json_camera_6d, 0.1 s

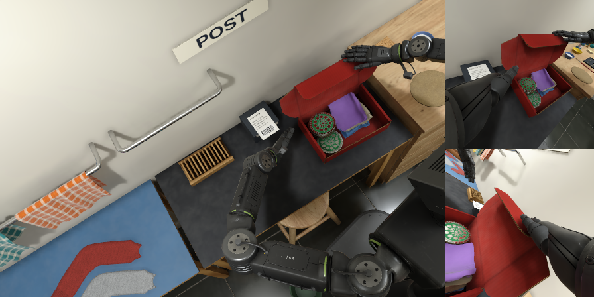R 499 -285 1414, -21 26 94, -95 -27 -14, 25, tips 47 87 63, 22 121 80, 4 129 85, -14 122 82, -33 103 72. L 258 3 1348, 89 20 41, 13 76 -64, 25, tips 47 -87 62, 23 -121 81, 4 -129 85, -15 -122 81, -33 -104 71. Base. Camera 1502, -19 -34 -92
{"right": {"position": [0.499, -0.285, 1.414], "rotation": [-0.222, 0.927, -0.304, -0.951, -0.274, -0.141], "gripper": 0.025, "thumb": [0.047, 0.087, 0.063], "index": [0.022, 0.121, 0.080], "middle": [0.004, 0.129, 0.085], "ring": [-0.014, 0.122, 0.082], "little": [-0.033, 0.103, 0.072]}, "left": {"position": [0.258, 0.003, 1.348], "rotation": [0.442, -0.623, -0.646, 0.128, 0.756, -0.642], "gripper": 0.025, "thumb": [0.047, -0.087, 0.062], "index": [0.023, -0.121, 0.081], "middle": [0.004, -0.129, 0.085], "ring": [-0.015, -0.122, 0.081], "little": [-0.033, -0.104, 0.071]}, "base": [0.000, 0.000, 0.000]}

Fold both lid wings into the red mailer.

{"right": {"position": [0.504, -0.280, 1.424], "rotation": [-0.212, 0.929, -0.304, -0.962, -0.253, -0.103], "gripper": 0.011, "thumb": [0.047, 0.087, 0.063], "index": [0.024, 0.095, 0.099], "middle": [0.004, 0.127, 0.087], "ring": [-0.014, 0.121, 0.082], "little": [-0.033, 0.103, 0.072]}, "left": {"position": [0.238, -0.015, 1.355], "rotation": [0.332, -0.693, -0.640, 0.134, 0.706, -0.696], "gripper": 0.025, "thumb": [0.047, -0.087, 0.062], "index": [0.023, -0.121, 0.081], "middle": [0.004, -0.129, 0.085], "ring": [-0.015, -0.122, 0.081], "little": [-0.033, -0.103, 0.072]}, "base": [0.000, 0.000, 0.000]}
